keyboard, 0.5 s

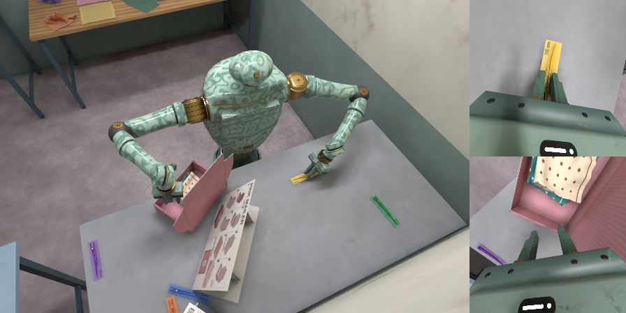R -248 1056 472, -1 100 -1, 100 1 7, 39. L 377 1206 688, -43 89 -17, -37 0 93, 13. Base. Camera 2039, 1 84 55, 100 -1 0

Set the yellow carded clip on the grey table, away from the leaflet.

L> d2 f10 x3
